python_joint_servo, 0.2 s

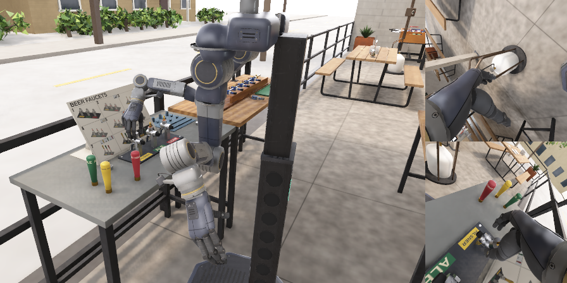R joints 13 42 -31 60 56 -90 -78, 525 -75 119, 0 0 -100, -6 100 0, 55, tips 19 10 125, 24 79 126, 7 80 126, -10 40 66, -22 40 59. L joints -3 2 94 114 -32 -99 -28, -30 463 138, -58 -43 -69, 5 -87 50, 96, tips 15 12 123, 21 -106 124, 4 -106 125, -13 -107 122, -28 -104 102. Torso joints 736. Base. Camera -182 1053 682, 27 -87 -42, -95 -30 3
right.servo_j([0.231, 0.730, -0.537, 1.046, 0.985, -1.566, -1.365])
right.gripper.move(0.055)
right.move_thumb(0.019, 0.010, 0.125)
right.move_index(0.024, 0.079, 0.126)
right.move_middle(0.007, 0.080, 0.126)
right.move_ring(-0.010, 0.040, 0.066)
right.move_little(-0.022, 0.040, 0.059)
left.servo_j([-0.053, 0.042, 1.637, 1.990, -0.564, -1.734, -0.497])
left.gripper.move(0.096)
left.move_thumb(0.015, 0.012, 0.123)
left.move_index(0.021, -0.106, 0.124)
left.move_middle(0.004, -0.106, 0.125)
left.move_ring(-0.013, -0.107, 0.122)
left.move_little(-0.028, -0.104, 0.102)
torso.move(0.736)
base.move(0.000, 0.000, 0.000)

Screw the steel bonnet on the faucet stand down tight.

right.servo_j([0.225, 0.775, -0.526, 0.964, 0.998, -1.559, -1.404])
right.gripper.move(0.051)
right.move_thumb(0.016, 0.014, 0.125)
right.move_little(-0.021, 0.039, 0.059)
left.servo_j([-0.052, 0.041, 1.635, 1.989, -0.564, -1.735, -0.495])
